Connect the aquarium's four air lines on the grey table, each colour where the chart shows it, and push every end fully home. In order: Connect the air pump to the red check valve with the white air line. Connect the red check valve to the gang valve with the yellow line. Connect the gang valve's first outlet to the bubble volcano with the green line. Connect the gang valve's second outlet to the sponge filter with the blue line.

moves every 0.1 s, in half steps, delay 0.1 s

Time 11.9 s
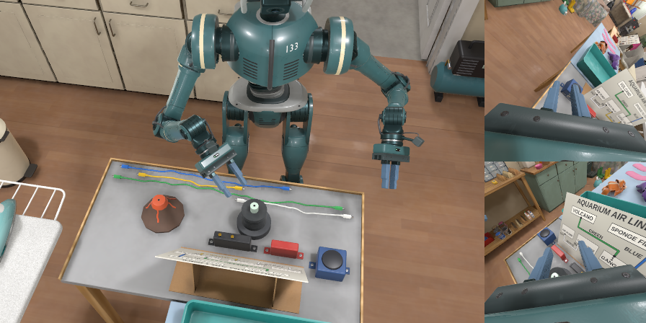C553 R493769430555555437425500434050e430789510 L607784440494558419414456474022e634782551

R513540496521530507500e540506485 L487556495521470502500e475526453
R513538498521530507500 L483554498521470504500e468530454
R513538500524528506500 L481554501521470504500
R513538505524528506500e522494480 L477552506523470503500e465524455
R513538509521528507500e511486479 L473552509523470503500e490500450
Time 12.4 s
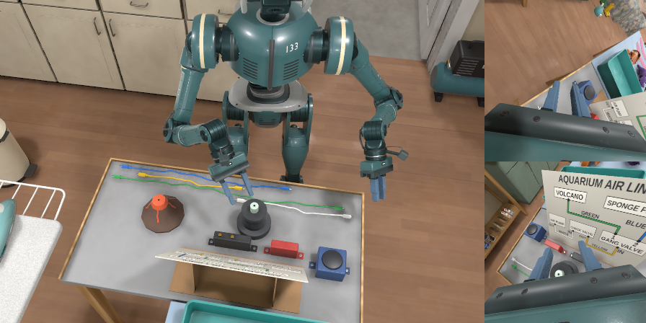C553 R497779430535570439411507456050e439791506 L603798440513573433427461443022e627789539

R514536512521528507500e506484476 L471550512521468504500e514478447
R515536515524528506500e509482473 L474550516521468504500e512476446
R516534517524528506500e514482473 L473548517523468503500e496488446
R516532522521530507500e516482474 L467546519523470503500e479502449
R517530524521528507500e518484473 L462544521521470504500e469508452
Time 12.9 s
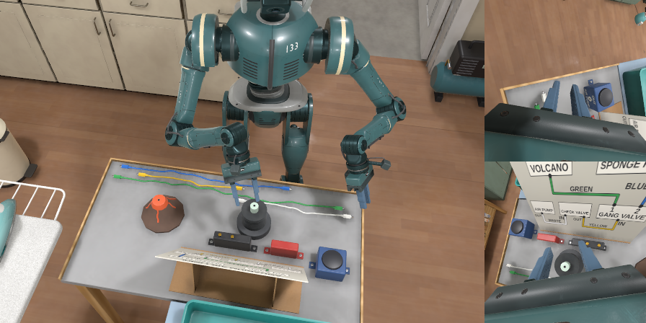C553 R500788433516584447402507482050e443787500 L596811443528585455449473418022e626787525

R519530528524528506500e522484475 L458544524521470504500e467508456
R518532530524528506500e523484478 L458544525522470505500e468502457
R517538532521528507500e520488483 L458548528522470505500e471500460
R510544532520526506500e514494491 L466552530521472504500e480498469
R503548529518522505500e503498495 L476554528517476502500e489496478
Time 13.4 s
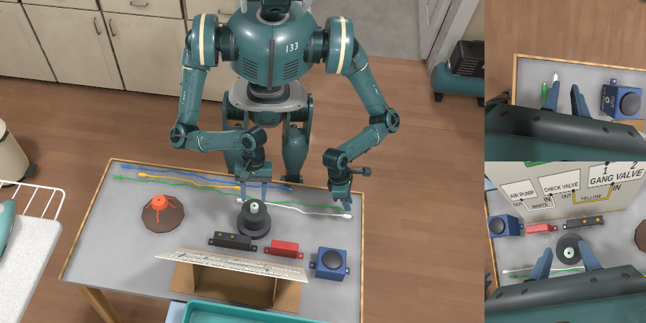C553 R505798441499593463400502509050e448783494 L585824450534592481474489404022e619788514

R502548517512512502500e492496498 L486550518511486501500e500492487
R502542505e483494498 L492542507e506490492
R502526501500502500500e487496500 L497524501e506492497
L500510500
hold
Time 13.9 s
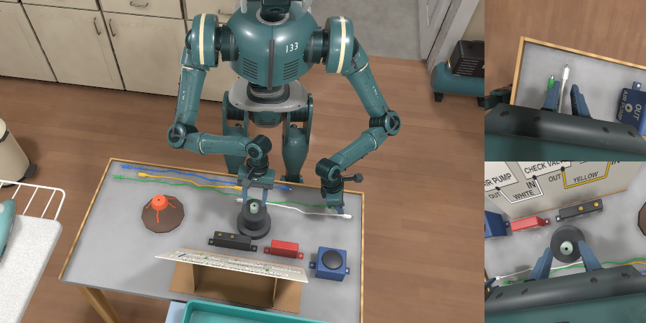C553 R505807444494595470402500518050e446782494 L582834453534593490483495402022e618787510

hold
R501518503501498498500e488498501
R502536505501496498500e479494501
R498544504e476490499
R500540500e481488497
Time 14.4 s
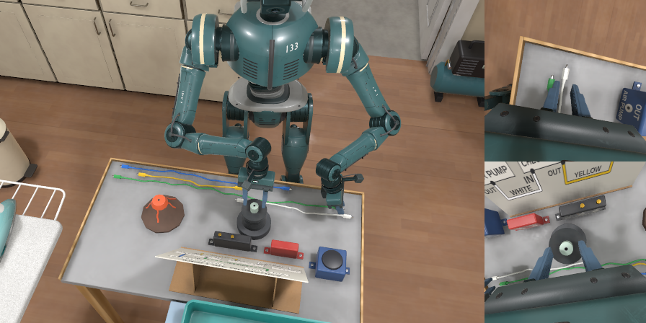C553 R506812445495595470401500516050e444781494 L582834453534593489483495402022e618787510

R500532500e487490495
R500520500e491492495
Re495496497
R500502500
hold
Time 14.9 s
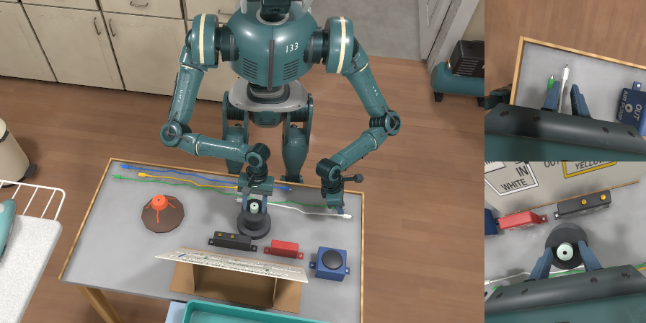C553 R506818445496595470401500516050e441779493 L582834453534593489483495402022e618787510

R500500500500500500460
R500500500500500500460e496492495
R500500500500500500460e495488493
R500500500500500500462
hold
hold
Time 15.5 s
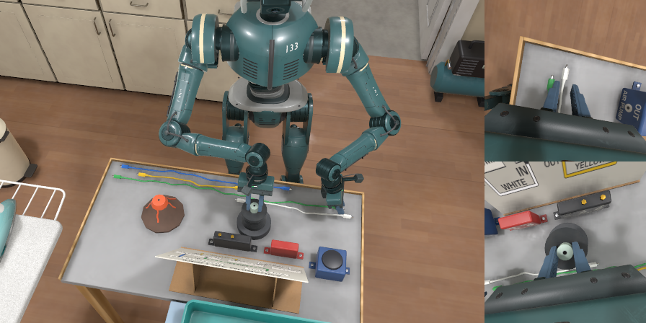C553 R505818445495595470401500516028e440777492 L582834453534593489483495402022e618787510

hold
hold
R512494506e505490491
R526490511e510480480
R542490519e519476476 L500500500
R544490519e524478476
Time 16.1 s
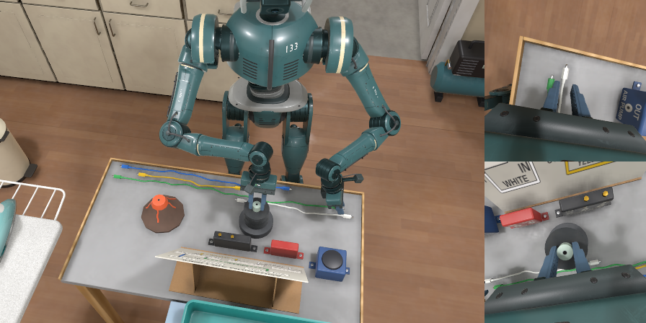C553 R509818446495595470401500516028e441776490 L582834453534593490483495402022e618787510

R535496516e522488484
R522500509
R511500506
hold
hold
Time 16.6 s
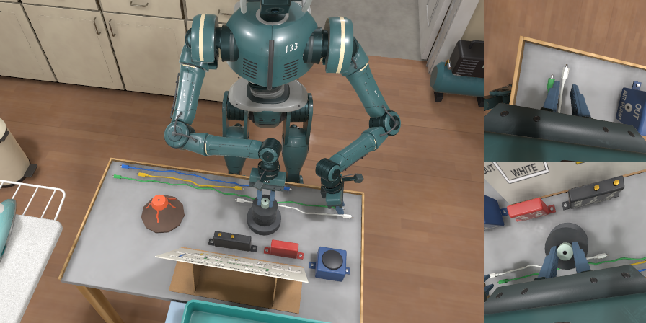C553 R515818449495595470401500516028e446773487 L582834453534593489483495402022e618787510

hold
R500500500500500500500
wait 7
R500500500500500500516
hold
hold
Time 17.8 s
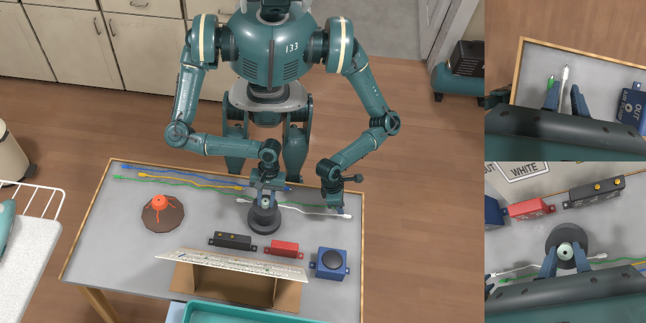C553 R515818449496595470401501516033e446773487 L582834453534593489483495402022e618787510

hold
hold
R498488504500502500500e497490494
R499468506500504500500e495472484
R494460511500514500500e492464480
R487472516501528498500e492470485
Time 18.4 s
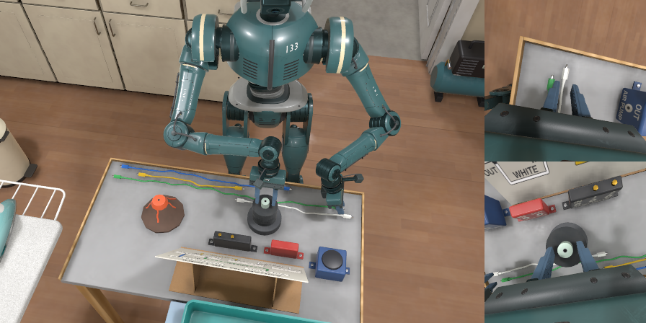C553 R515815450495595470402501517044e445771485 L582834453534593489483495402022e618787510

R483488520501536498500e491480491
R482500522501538498500e492484494
R482508522499538497500e491488495
R482514522501538498478e490490497
R483516520501536498500e493498501
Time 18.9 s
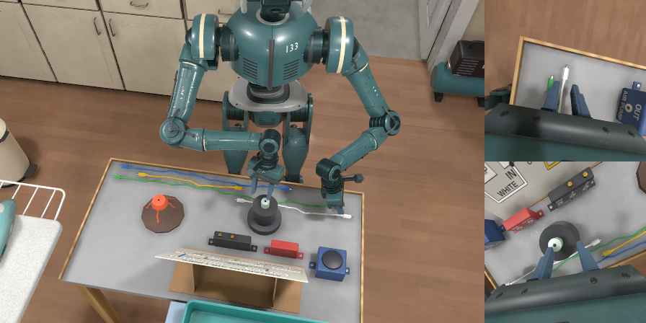C553 R511812455488595472411503546044e443765483 L582834453534593489483495402022e618787510

R484516519501536498500e494502503
R483520520502538496500e495500502
R484520519502538496500e494502503
R484520519499538497500e496512507
R485522519501538498500
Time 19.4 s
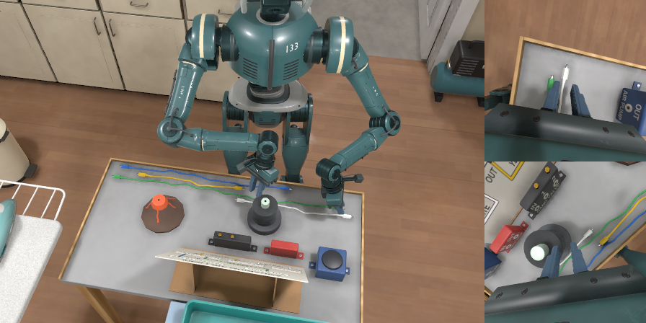C553 R506817460483596478432504573022e441765483 L582834453534593489483495402022e618787510

R486522518501538498500
R485522515501536498500
R485524515499536497500
R486526518499538497500
R487526516501538498500
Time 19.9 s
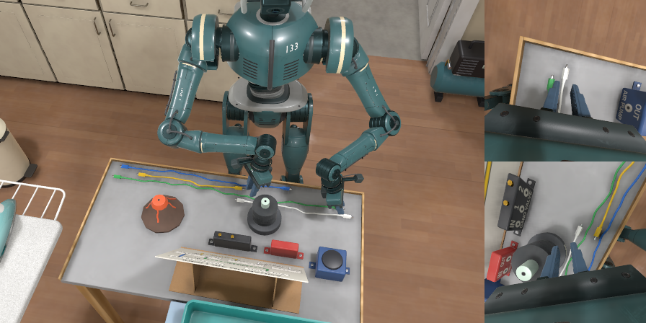C553 R502822464478596485460505592022e440771487 L582834453534593489483495402022e618787510

R489526512501536498500
R490528511501536498500
R492528512500538496500
R494526508500536496500
R495526504501532498500
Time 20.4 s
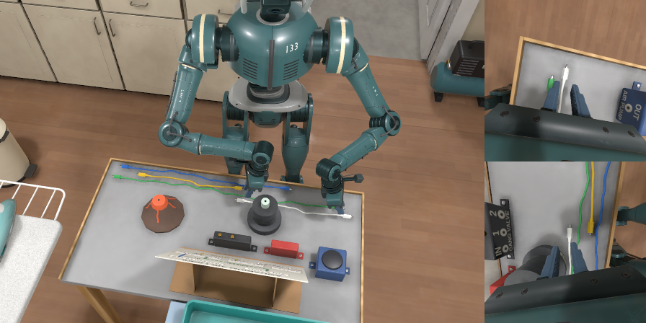C553 R499830468477597494494505600022e439777491 L582834453534593489483495402022e618787510

R499524502501526498500
R502518501501520498500
R500510500500512500500
hold
R500500500
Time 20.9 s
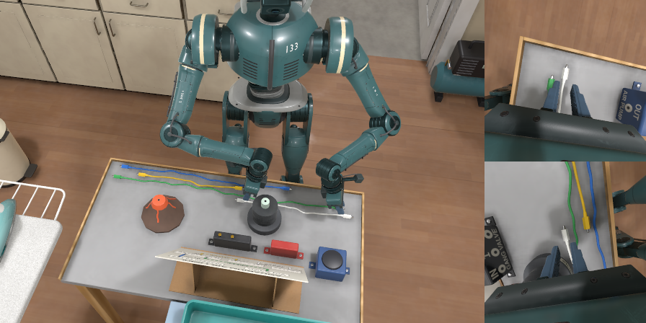C553 R499835468478598499516504599022e440780494 L582834453534593489483495402022e618787510

hold
hold
R493512501496500500500 L510512498498498499500e511492501
R481530501490500502500e484516521 L525530495497496501500e523478499
R478540504490500502500e484520526 L528532494e527476496
R485534503495500502500 Le517482493
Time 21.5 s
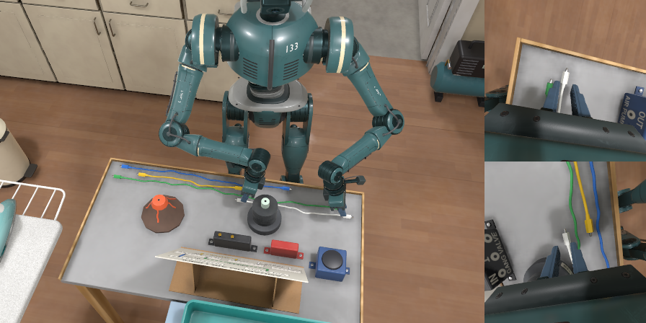C553 R496839469477597495516509598022e439782496 L586838452534593489484494401022e620785510

R492524503 L502504501
R496514500 L500500500e506488492
L502508501500500500500e506488492
R499502497 L505516498e505490494
R498506499 L507524499e503496499
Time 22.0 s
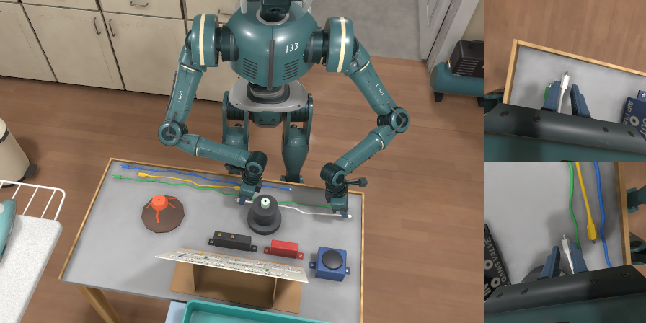C553 R495843469477597493516511598022e437783499 L587840452534593489484494401022e623781508

R497510501 L507522499
R497510501 L504518500
R497508501 L503510499
hold
L500502500
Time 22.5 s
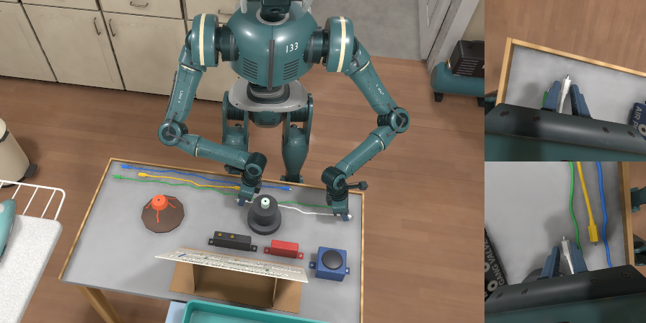C553 R494845469477597493516511598022e437784499 L588844451534593489485494401022e624781508

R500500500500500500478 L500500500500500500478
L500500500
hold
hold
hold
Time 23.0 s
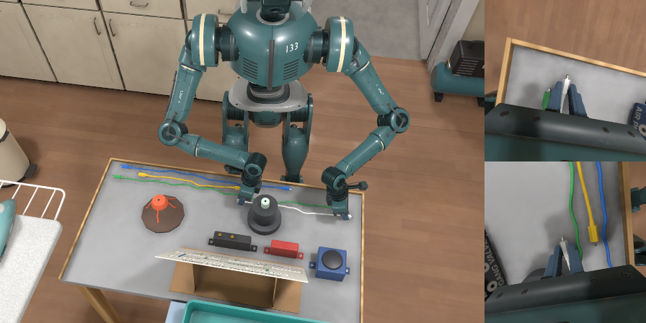C553 R494845469477597493516511598013e437784499 L588844451534593489485494401014e624781508

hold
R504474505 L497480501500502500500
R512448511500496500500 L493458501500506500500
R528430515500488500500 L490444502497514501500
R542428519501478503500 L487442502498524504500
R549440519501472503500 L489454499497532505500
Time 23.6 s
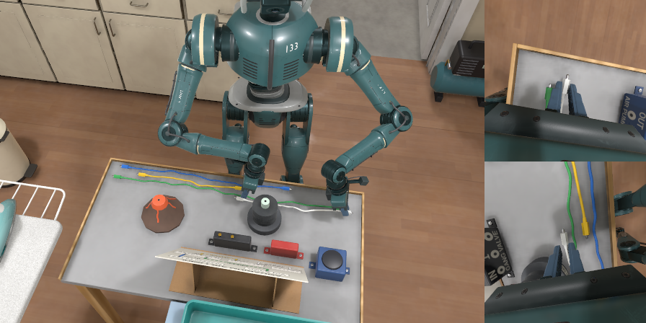C553 R498834471477597492510511599014e438782497 L586836452533593485477493403014e625779508

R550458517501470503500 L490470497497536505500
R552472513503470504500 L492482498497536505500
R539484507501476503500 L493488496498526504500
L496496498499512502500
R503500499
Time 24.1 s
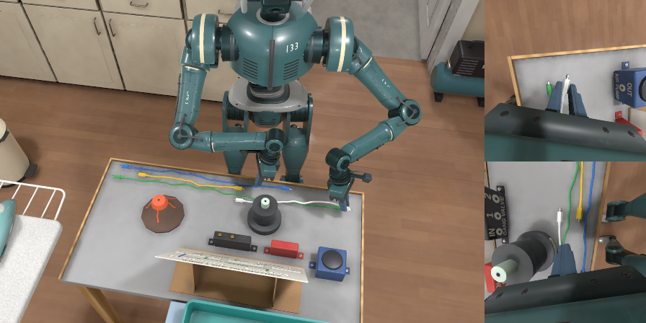C553 R510826475477596487486510599000e448780491 L584829451524594475452489413014e631774510

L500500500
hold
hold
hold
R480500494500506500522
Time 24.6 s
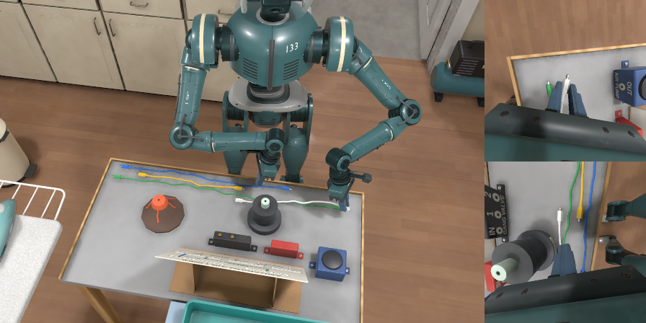C553 R510826475477596487486510599000e448780491 L584829451524594475452489413014e631774510

R459502488503514499500
R442508481504522497500
R437520478504528497500
R452538484504528497500
R472552492504524497500
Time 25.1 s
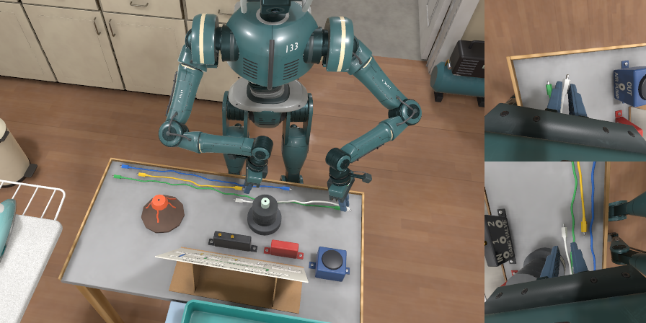C553 R498829471477597493504508600022e439779494 L584829451524594475452489413014e631773510

R490550497503518499500
R496538498503514499500
R500520500
hold
R500500500
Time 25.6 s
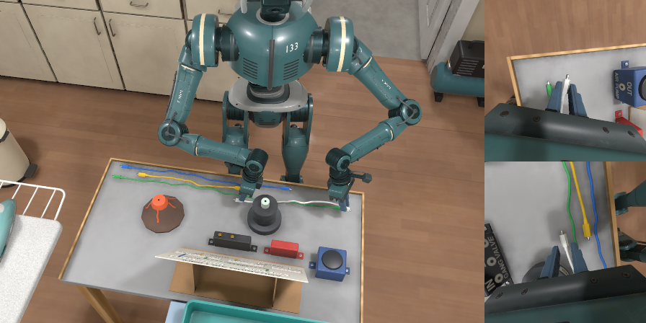C553 R495838470478597499516505599022e438783498 L584829451524594475452489413014e631774510

hold
R500502500
R497508496499498502500
R493516492499496502500
R492522494
R492524498
R495518502
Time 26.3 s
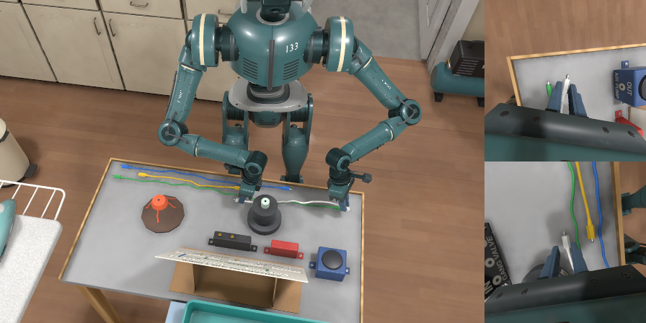C553 R494841469477597498514506599022e437783498 L584829451524594475452489413014e631774510

R497510501
hold
R498504499
R496506498
R496510500
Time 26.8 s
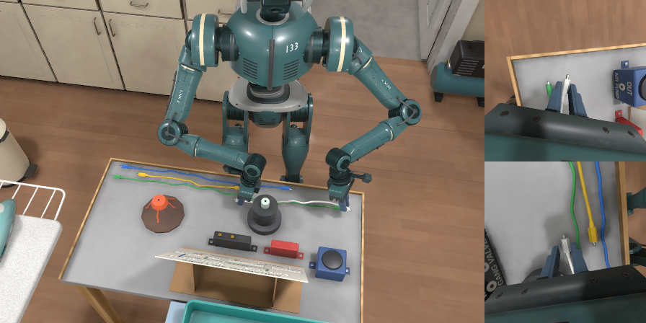C553 R494844469477597498514506599022e437784499 L584829451524594475452489413014e631774510

R497510501
hold
R500502500
R500502500500500500478
hold
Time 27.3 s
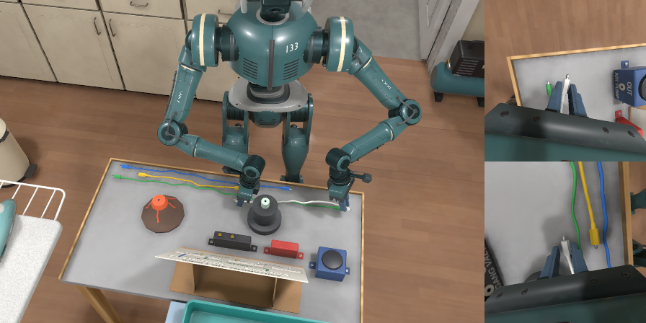C553 R493846469477597498514506599022e437784500 L584829451524594475452489413014e631774510

hold
hold
hold
hold
R504474502 L500498500500502500500
R513446509500496500500 L500498500500504500500
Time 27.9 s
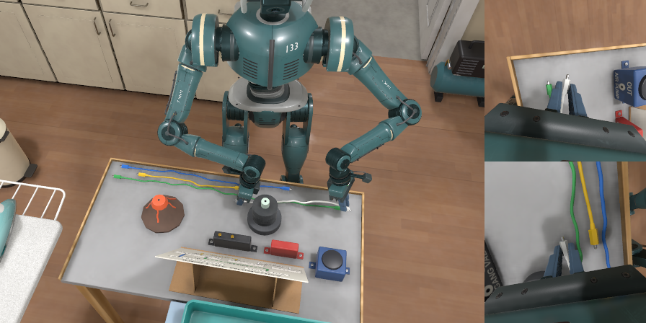C553 R493846469477597498514505599013e437784500 L584829451524594475452489413014e631774510

R532426517500486500500 L499494497499508502500
R550422521501476503500 L497492496499514502500
R561434521501468503500 L497492496498520504500
R568456517501462503500 L495494497498524504500
R567472510501460503500 L493496496498526504500
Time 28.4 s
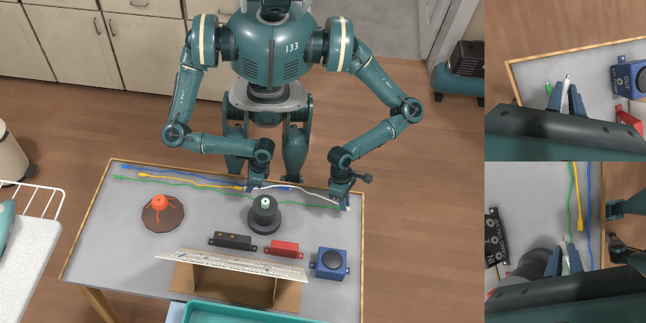C553 R502829473477597494499506600013e442781494 L584827450520594472443488418014e633772510

R566480503501462503500 L492496494498526504500
R564486497499462502500 L493498492496526503500
R565490491500462500500e552476473 L492498489495528504500
R564494486500462500500e551460468 L490500488497530505500
R563496483501462503500e551458470 L490500488497530505500
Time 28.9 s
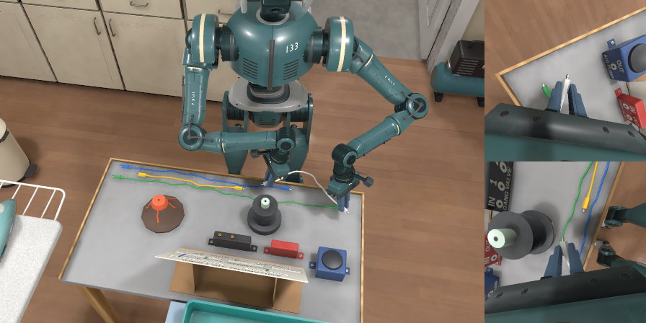C553 R520824474478596486464505593013e457777487 L582827449510594466426484435014e636769512

R561500478499462502500e550466478 L491500486498530504500
R557502473500462500500e546476486 L491502486498530504500
R550500469500460500500e539480491 L490502484497530505500
R545502465501460503500 L489502483495530504500
R539504459499462502500 L488502480495532504500
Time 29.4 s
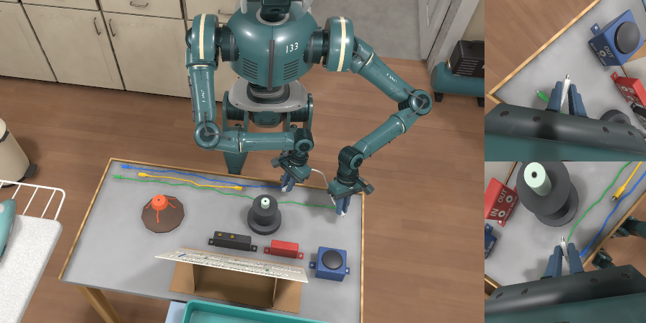C553 R535824468482596479434504575013e470768482 L580827445496593463412480458014e638766513

R531504453499462502500 L487504477497532505500
R520506448500462500500 L487506473497532505500
R513508441500462500500 L486506470495534504500
R505514435499462502500 L486508470495534504500
R499518432499462502500 L486512470497534505500
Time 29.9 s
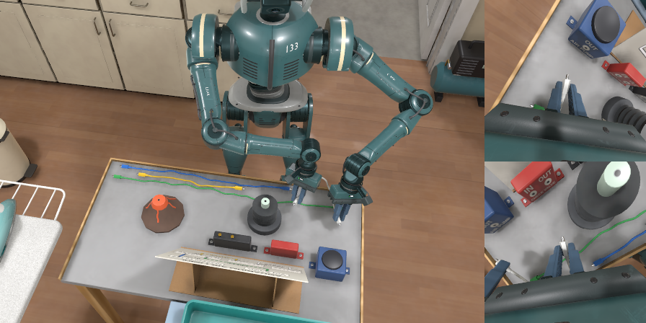C553 R542825455488596474412502547013e475763480 L576828438482591463404475486014e638765511

R496530435499464502500 L488518471498532504500
R493540440499468502500 L491524475496528503500
R493542458500478500500 L493524483496520503500
R495536475500486500500 L496522491499512502500
R497522489 L497514496
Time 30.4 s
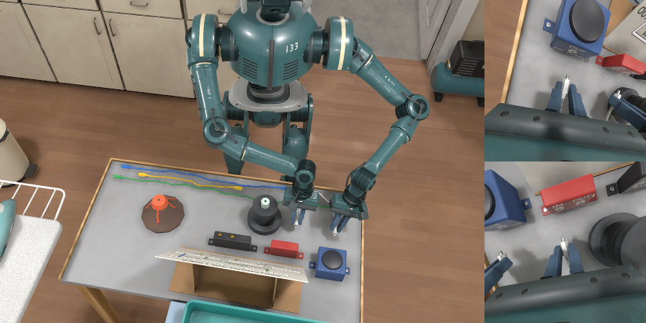C553 R541833439494596471402500519013e476763480 L574833431470590467405472512014e635767507

hold
hold
R500500500
R498502495 L500502496
R489512474508500497500 L493510474501500498500
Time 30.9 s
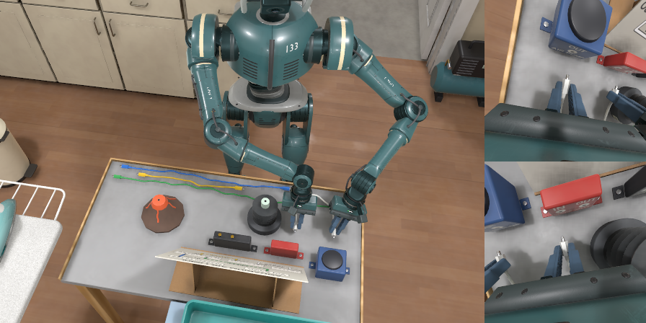C553 R541836438495596471401500517013e476764481 L573835431469590468405472514014e634767507

R481520454517500498500 L484518453503500499500
R481516454514500498500 L485516451
R491506466 L492506464
R496498478 L497498476
R499498481 L499498481
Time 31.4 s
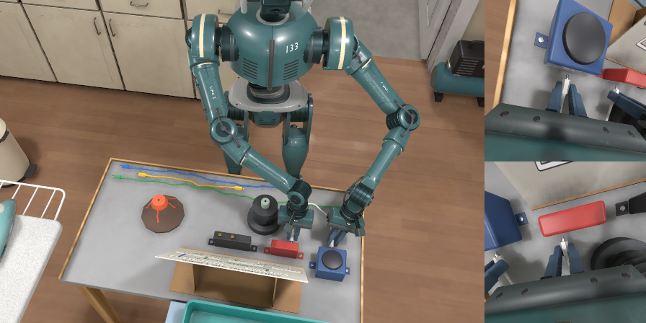C553 R538840428496598479401499517013e481763482 L571838421469590470405472514014e627770500

R496500482 L497500485
R497500485 L497500485
R497500485498500499500 L498500483
R496500482 L498500483
R497500480 L498500483
